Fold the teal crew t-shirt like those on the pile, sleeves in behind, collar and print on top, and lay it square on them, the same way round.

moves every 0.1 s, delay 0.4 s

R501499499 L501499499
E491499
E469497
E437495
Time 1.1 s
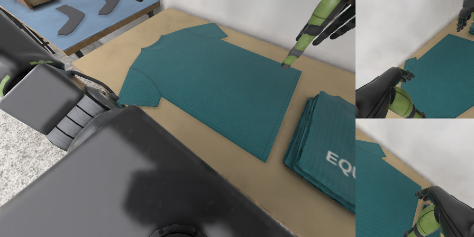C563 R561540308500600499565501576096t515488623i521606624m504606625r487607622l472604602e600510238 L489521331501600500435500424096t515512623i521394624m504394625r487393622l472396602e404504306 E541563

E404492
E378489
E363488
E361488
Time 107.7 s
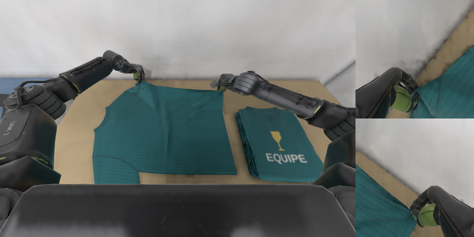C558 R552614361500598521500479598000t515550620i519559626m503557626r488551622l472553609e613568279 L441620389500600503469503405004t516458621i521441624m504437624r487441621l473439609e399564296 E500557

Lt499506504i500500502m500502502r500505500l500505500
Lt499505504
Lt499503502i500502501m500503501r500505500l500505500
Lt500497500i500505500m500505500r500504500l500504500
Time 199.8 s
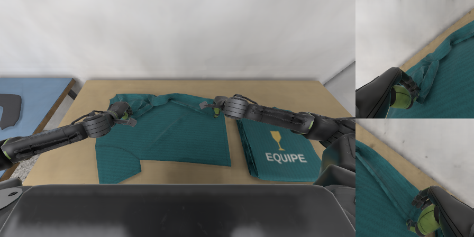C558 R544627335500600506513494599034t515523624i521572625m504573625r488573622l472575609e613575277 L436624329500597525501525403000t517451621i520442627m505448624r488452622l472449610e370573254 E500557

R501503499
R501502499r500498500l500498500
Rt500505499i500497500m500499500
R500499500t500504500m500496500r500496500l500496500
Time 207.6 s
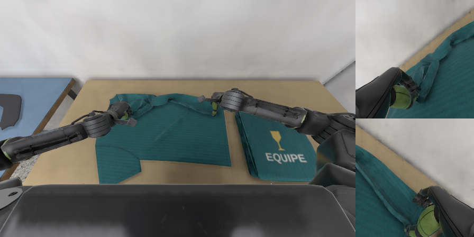C558 R543627341500600504513496599056t515511624i521583625m504583625r488583622l472585609e610575281 L436624329500597525501525403000t517451621i520442627m505448624r488452622l472449610e370573254 E500557

R500505500
R500505499
R500505499
R500504499t500502500i500499500r500498500l500498500
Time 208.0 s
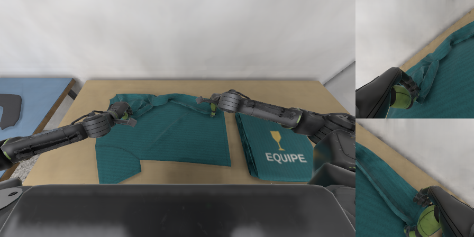C558 R542629341501600504514496599059t515510624i521584625m504584625r488585622l472587609e609576282 L436624329500597525501525403000t517451621i520442627m505448624r488452622l472449610e370573254 E500557

R500502500t501507500i500497500m500498500
R500500501t500504500i500496500m500495500r500495500l500496500
R501499501t501508500i500496500m500497500r500494500l500495500
R501498502t501517497i500491499m500495499r500494500l500494500
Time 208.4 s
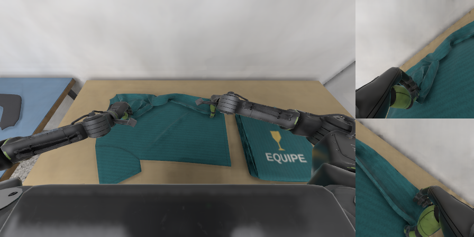C558 R542632342501600504514496599059t515510624i521584625m504584625r488585622l472587609e608577281 L436624329500597525501525403000t517451621i520442627m505448624r488452622l472449610e370573254 E500557

R501498502t502526494i500486498m500493498r500495500l500495500
R500499501t501522494i500486498m500491498r500495500l500495500
R501499501t501512497i500491499m500492499r500494500l500494500
R501499501t500501501m500494500r500492500l500493500
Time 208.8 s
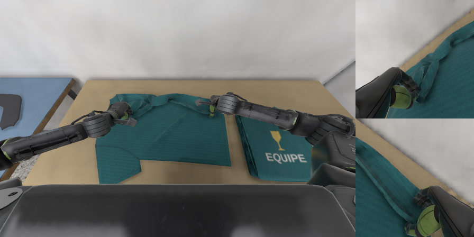C558 R542633342501600504514496599050t515515624i521580625m504581625r488580622l472582610e608578281 L436624329500597525501525403000t517451621i520442627m505448624r488452622l472449610e370573254 E500557

R501499501t498480506i500508502m500501502r500500499l500500499
R500499501t498482505i500506502m500501502r500500499l500500499
R500499502r500501500l500501500
Rt500498500r500496500l500496500
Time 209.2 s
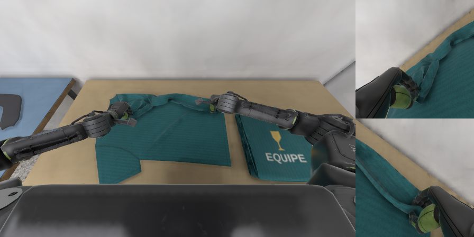C558 R542633343501600504514496599012t517541619i521565623m504572623r488573622l472575610e608577282 L436624329500597525501525403000t517451621i520442627m505448624r488452622l472449610e370573254 E500557

R501499501t501508499i500497500m500499500r500495500l500495500
R501499501t501516497i500494499m500497499
R501499501t502523493i500490497m500495498
R501499501t502521493i500489497m500493498r500498500l500498500
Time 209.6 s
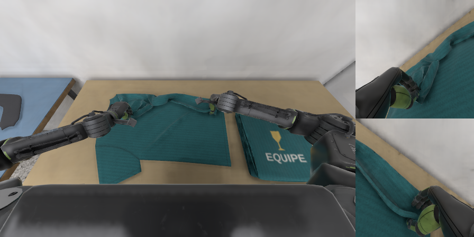C558 R542633344500600504514496599031t515524624i521570625m504571625r488571621l472573609e608577282 L436624329500597525501525403000t517451621i520442627m505448624r488452622l472449610e370573254 E500557

R501499502i500492498r500497500l500498500
Ri500494499m500496499l500497500
R500499501t501507498i499493498m500497500r500497500l500497500
R500499501i499492498m500496500r500497500l501497500e500495503
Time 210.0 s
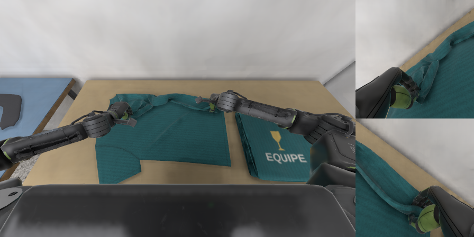C558 R543633345500600504514496599012t516539621i521564624m504568624r488566621l472568609e608577282 L436624329500597525501525403000t517451621i520442627m505448624r488452622l472449610e370573254 E500557

R501499501t501507498r500497500l501497500e499496503
R501498502t502508497i500490497m500496499r500497500l500497500
R501499501t502509496r500497500l500497500
R501499501i500489497m500497499
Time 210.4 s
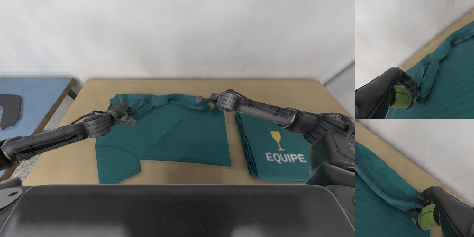C558 R543633346501600504514496599000t516548618i521560624m504562623r488563621l472565609e607577282 L436624329500597525501525403000t517451621i520442627m505448624r488452622l472449610e370573254 E500557

Rt502510496
Rr500499500l500499500
Rt502511495i499489496m500497499r500498500l500498500
Ri499488496m500496499
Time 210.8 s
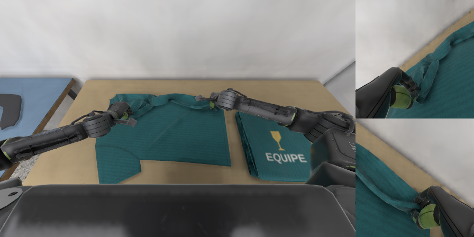C558 R543632347501600504514496599000t516548619i521560624m504559623r488559621l472561609e607576283 L436624329500597525501525403000t517451621i520442627m505448624r488452622l472449610e370573254 E500557

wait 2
Rt501512495i499488496r500499500l500499500
Rm501496499
hold
Rt502513494i499486495r500499500l500499500
Rm500495498
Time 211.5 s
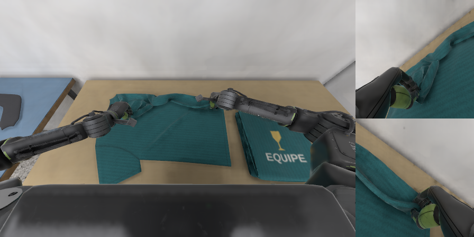C558 R543632347501600504514496599000t516548620i522560625m504558624r488556621l472558609e607576283 L436624329500597525501525403000t517451621i520442627m505448624r488452622l472449610e370573254 E500557

hold
Rt501513494i498486495
hold
R501498499r500499500
R502497499500499500500
R503495500501498500500l500499500
R504494500503498500500
R505493500503498500500
R506495499503497500500
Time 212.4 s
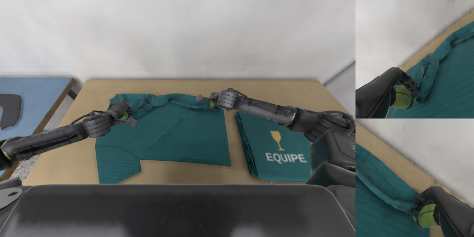C558 R543632347501600504513496599000t516548620i521560625m504558624r488554621l472557609e607576283 L436624329500597525501525403000t517451621i520442627m505448624r488452622l472449610e370573254 E500557

R507497500503497500500
R508499500502497500500
R509498500501497500500
R509498501501498500500
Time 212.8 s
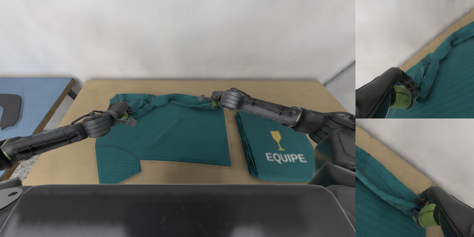C558 R545630347500600507510493599000t516548620i521560625m504558624r488554621l472556609e609575281 L436624329500597525501525403000t517451621i520442627m505448624r488452622l472449610e370573254 E500557

R509499501502498500500
R509500501502497500500
R509499501502497500500
R509499501
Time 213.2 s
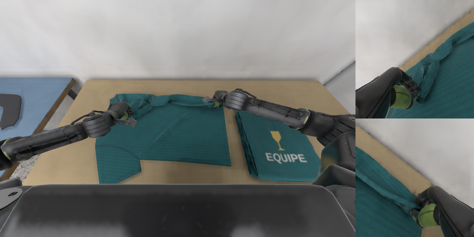C558 R548629348500599510505490599000t516548620i521560625m504557624r488554621l472556609e612574278 L436624329500597525501525403000t517451621i520442627m505448624r488452622l472449610e370573254 E500557

R508499501501499500500
R507499500501498500500
R506499500
hold
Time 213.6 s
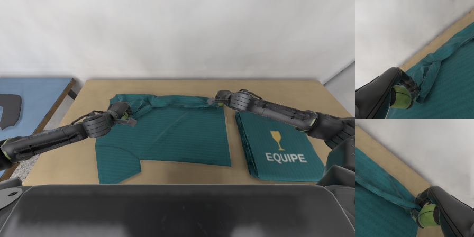C558 R552630349500599513502487599000t516548620i521560625m504557624r488554621l472556609e615573275 L436624329500597525501525403000t517451621i520442627m505448624r488452622l472449610e370573254 E500557

hold
hold
hold
hold
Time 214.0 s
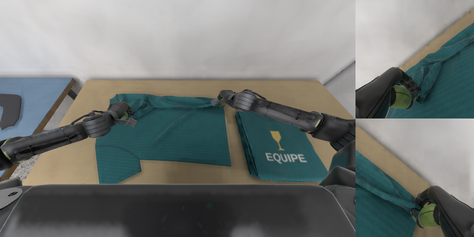C558 R555630349500599514500486599000t516548620i521560625m504557624r488554621l472556609e617572273 L436624329500597525501525403000t517451621i520442627m505448624r488452622l472449610e370573254 E500557

L499501498t503476486i499524489m500508496
R500501499 L498503497t503478488i499522490m500507497
R500502499 L498505497t502480489i499521491
R499502499 L498506497t501481490m501506497
R499502498 L498506497t501482491i497520492
R499502498 L498505497t501483491i497519492
R500500498t501507497i499489496m500497499r500501500l500501500 L499502497t500489495i497515494m500503498r500498500l500498500
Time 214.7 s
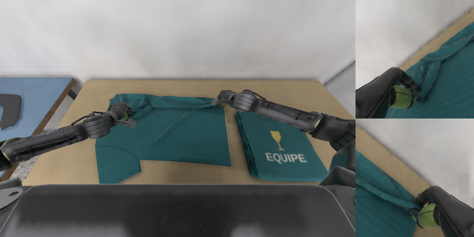C558 R555630349500599514500486599000t516548620i521560625m504557624r488554621l472556609e617572273 L436625329500597525501525403000t518451621i522442627m504448624r488452622l472449610e370573254 E500557

R500499497t500494502i500496499m500501501r500505501l500506500 L500499497t498504501i498505497m499497500r500492500l499493500
R500499496t499485504i500501500m500504501r500508500l500507500 Lt497514503i499498499m499492501r500489500l500489500
R500499496t499481504i500504500m500507501r500509500l500508500 L501499498t498516504m500492501r500492500
R501499497t499483502i500507500m500507500r500507500l500507500 L501499497t498518502i499494499m500491500r500491500l500494500
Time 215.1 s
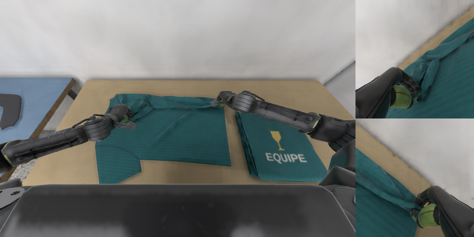C558 R554631349500599514500486599000t516548621i521560625m504557624r488554621l472556609e616573273 L435628328500597525501525403000t518452621i523442627m505448624r488452622l472449610e370573252 E500557

R501499497t500492500i500505500m500504500 Lt500509501i500495500m500495500l500494500
R500499496t500495500i500505500m500505500r500505500l500506500 L500498498t500506500i500494500m500495500r500493500l500493500
R500499496t500496500i500505500m500505500r500505500l500506500 L500498498t500503500i500494500m500495500r500494500l500493500
R500499496t500495500i500506500m500506500r500506500l500506500 L500498497t500504500i500495500m500495500r500495500l500494499
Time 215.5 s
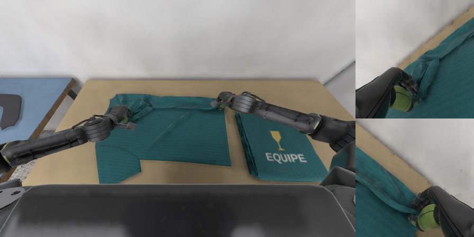C558 R554631348499599514500486599015t515533624i521562625m504563625r488563621l472564609e617573273 L435628327500597525501525403009t515465624i521441626m504440625r488441621l472439610e369573252 E500557

R500499496t500495500r500505500l500504500 Lt500504500i500495500m500495500r500495500l500495500
R500499496t500494500i500505500m500506500r500506500l500505500 L500499498t500505500i500496500m500495500r500495500l500495500
R500498496t500495500i500505500r500505500l500505500 L500498497t500505500i500495500m500495500r500495500l500496500
R500495497t500496500m500504500 L499495496499500500500i500497500
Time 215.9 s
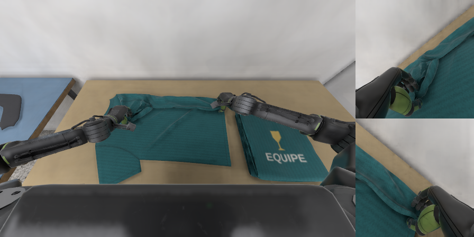C558 R554631347500599514500486599029t515525624i521569625m504569625r488569622l472572609e617573272 L435627326500597525501525403025t515473624i521433625m504433625r488433621l472431610e369573252 E500557

R500492497500499500500t500496500i500504500m500503500r500504500l500504500 L499492496t500504500i500496500m500496500r500497500l500497500
R500489496499499500500 L499489496499500500500m500498500l500497500
R499486495498499500500t500496500i500504500m500504500r500504500l501504500 L499486494499500500500t500505500i500496500m500496500r500496500l500495500
R499484493498499500500 L498485493498500500500i500497500
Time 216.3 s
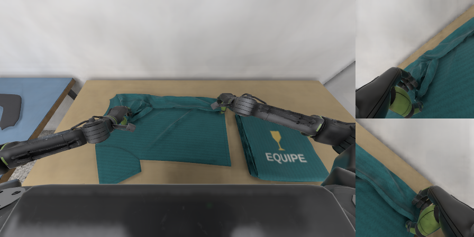C558 R554631345500599514500486599041t515519624i521575625m504575625r488576622l472578609e618572271 L435627326500597524501524403037t515479624i521427625m504427625r488426621l472425609e369572251 E500557

R499484490498499500500t501497500m500503500r500502500l500502500 L498484493498501500500t501504500i500496500m500496500r500496500l500496500
R498483488497499499500i500501500e504490499 L496484493496505501500l500498500
R496482487497498500500i500501500r500502500l500501500e503488500 L494484493495509501500t500503500i500497500m500497500r500497500l500498500
R494482485497498500500t500499500i500501500 L492484494495510500500t500502500
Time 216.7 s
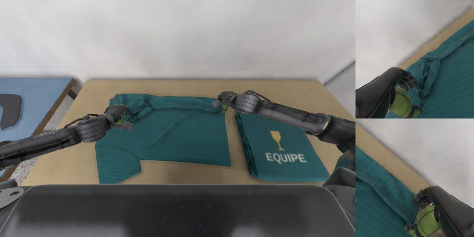C558 R554626344499599512499488599050t514515624i521579625m504579625r488580622l472582609e618571271 L434622323500597522501522403045t514483624i521423625m504423625r488423621l472420609e368570251 E500557

R493484483497498500500t500499500i500502500m500501500l500501500 L491486494495510500500t500502500i500498500m500498500r500497500l500498500
R494486484497499500500i500501500l500501500 L491489495496509500500r500498500
R495488487497499500500 L492490496497507500500t500501500
R497493493 L496494497
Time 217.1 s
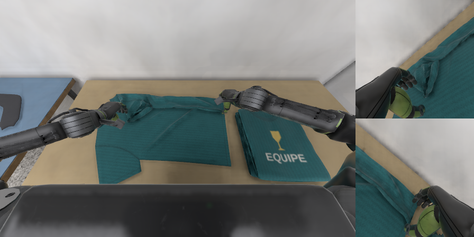C558 R553619339499600508496492600053t515512624i521581625m504581625r488582622l472584609e620566270 L432616321501599516491516402052t515487624i521419625m504419625r488419621l472417609e366563247 E500557

R499498498
L500499499
hold
hold
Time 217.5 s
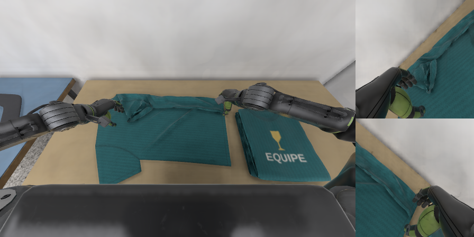C558 R550614333499600504494496600055t515512624i521582625m504582625r488583622l472585609e621564270 L429611319502599511480511403055t515488624i521418625m504418625r487417621l472415609e364555241 E500557

hold
R500496499 L501497499
R500490499e500490501 L501490500e500491501
R501482499e500482501 L500482500e501483500
R501477500e500480500 L500476500e500480499
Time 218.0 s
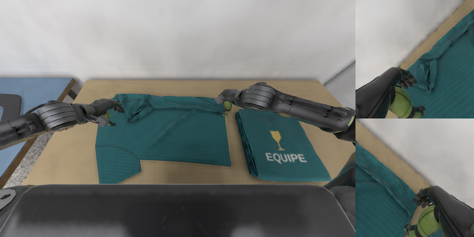C558 R550614333499600504494496600055t515512624i521582625m504582625r488583622l472585609e621564270 L428611319502599511480511403055t515488624i521418625m504418625r487417621l472415609e364554241 E500557

R500478499e500481500 L501478499e500481500
R500480499e499481500 L500480499e500481500
R500486499e499483500 L500486499e500482501
hold
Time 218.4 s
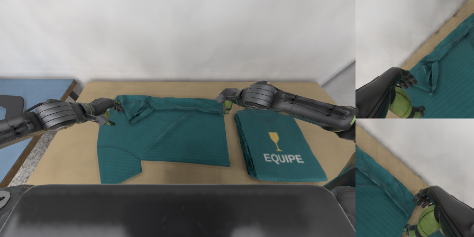C558 R550612333499600504494496600055t515512624i521582625m504582625r488583622l472585609e621564270 L429610319502599511480511403055t515488624i521418625m504418625r487417621l472415609e364555241 E500557

hold
hold
hold
hold
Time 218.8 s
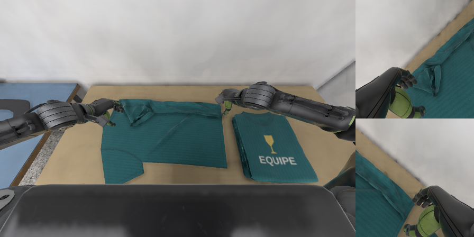C558 R550614333499600504494496600055t515512624i521582625m504582625r488583622l472585609e621564270 L429611319502599511480511403055t515488624i521418625m504418625r487417621l472415609e364555241 E500557

B498500500
B491502500
B478505500
B464507500
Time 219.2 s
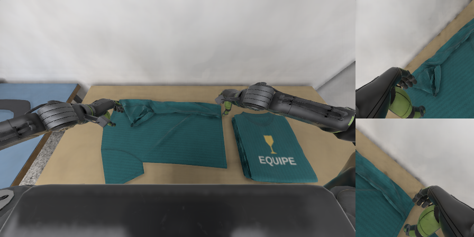C558 R550614333499600504494496600055t515512624i521582625m504582625r488583622l472585609e621564270 L429611319502599511480511403055t515488624i521418625m504418625r487417621l472415609e364554241 E500557

B452509500
B445511501
B442511501
B442511500
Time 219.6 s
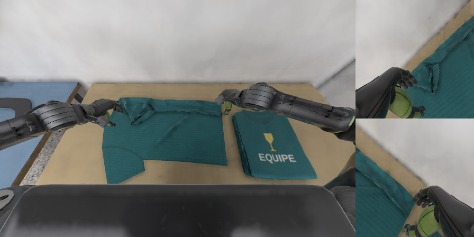C559 R550614331499600503494497600055t515512624i521582625m504582625r488583622l472585609e621563269 L428611317502599510480510403055t515488624i521418625m504418625r487417621l472415609e364554239 E500557

B447510500
B455509500
B465507500
B478504500
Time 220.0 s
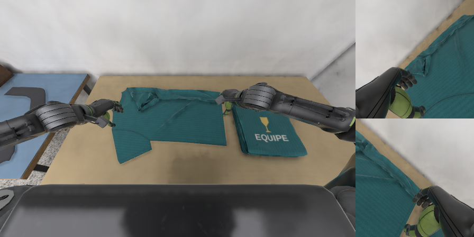C558 R550613332500600504494496600055t515512624i521582625m504582625r488583622l472585609e622563274 L429611318502599511480511403055t515488624i521418625m504418625r487417621l472415609e365554244 E500557

hold
hold
hold
hold
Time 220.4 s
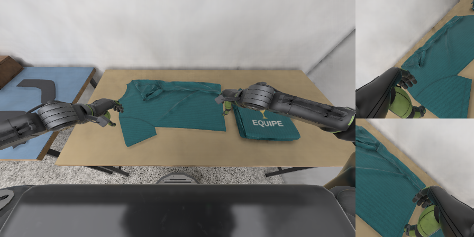C558 R550613333500600504494496600055t515512624i521582625m504582625r488583622l472585609e621564273 L429611319502599511480511403055t515488624i521418625m504418625r487417621l472415609e365554244 E500557

hold
hold
hold
hold
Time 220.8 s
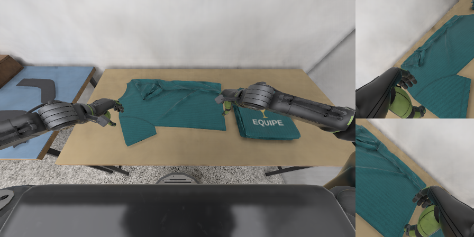C558 R550614332499600503494497600055t515512624i521582625m504582625r488583622l472585609e620564269 L429611318502599510480511403055t515488624i521418625m504418625r487417621l472415609e364554240 E500557

hold
hold
R503504497 L501503495500503500500
R506508494 L502508489499505500500r500501500
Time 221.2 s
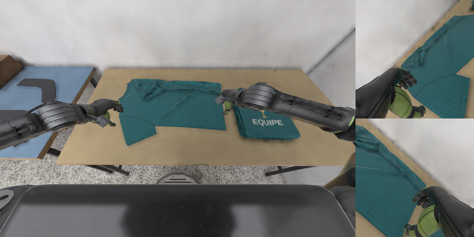C558 R550613333500600504494496600055t515512624i521582625m504582625r488583622l472585609e621564271 L429611319502599511480511403055t515488624i521418625m504418625r487417621l472415609e364554241 E500557

R508512493 L503512486499507501500
R509515493 L504514486499508501500m500501500l500501500
R509517493 L504517486498510501500
R509518493i500499500r500499500l500499500 L503519486498510501500t500499500i500501500m501500500
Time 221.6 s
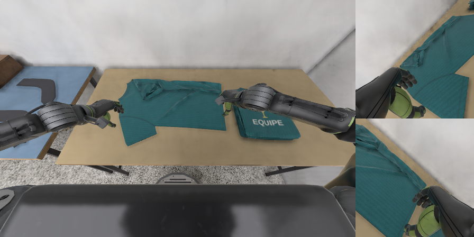C558 R551615332500600504494496600055t515512624i521582625m504582625r488583622l472585609e621564269 L429613317502599510477510403055t515488624i521418625m504418625r487417621l472415609e364554240 E500557

R508520494 L503521487498511501500m500501500
R507521495 L503521488498511501500m500501500r500501500
R506521495 L503521491498511500500
R504520496 L503521492498510500500t500499500i500501500l500501500
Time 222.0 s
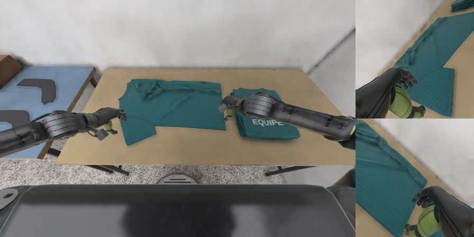C558 R554622329499600504494496600055t515512624i521582625m504582625r488583622l472585609e623565265 L430620312502600507464508407055t515488624i521418625m504419625r488418621l472416609e364553238 E500557

R503519497 L502520494498507500500
R502518498 L501519495499504500500
R502515499500500499500 L501516496500503500500
R501512498 L501513497500503500500
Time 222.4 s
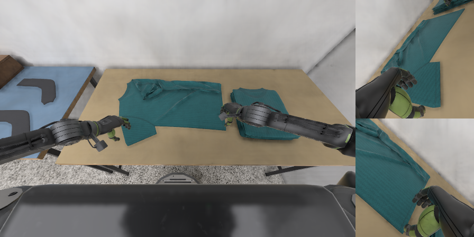C558 R557631328499600504494496600055t515512624i521581625m504582625r488582622l472584609e624567262 L432630307502600504449505414053t515488624i521419625m504419625r488419621l472416609e364554238 E500557

R501506499 L501507498
L500502499
R500499499
hold
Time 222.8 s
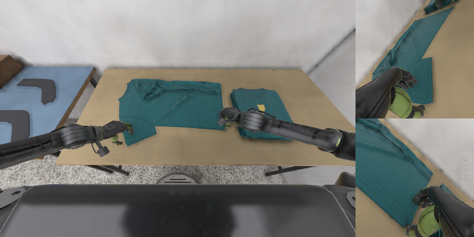C558 R558639327500600503494497600055t515512624i521581625m504582625r488582622l472584609e623570261 L432638305502600502444503418052t515487625i521420625m504419625r488419621l472417609e364558240 E500557

hold
R500501499 L500501500
R500504499 L500503500
R500506498 L501505499
R500507498 L501506499
R500508498 L500507500
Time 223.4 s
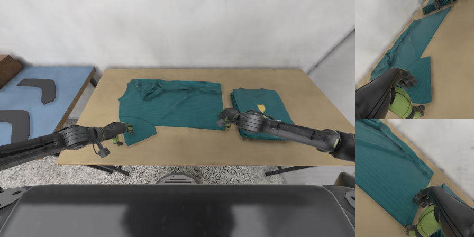C558 R558640327500600503494497600055t515512624i521581625m504582625r488582622l472584609e623571261 L432639305502600502443503418052t515487625i521420625m504419625r488419621l472417609e364559240 E500557

R500508497 L500507500
R500507497 L501506499
R500505498e499500502 L501504499
R500502499
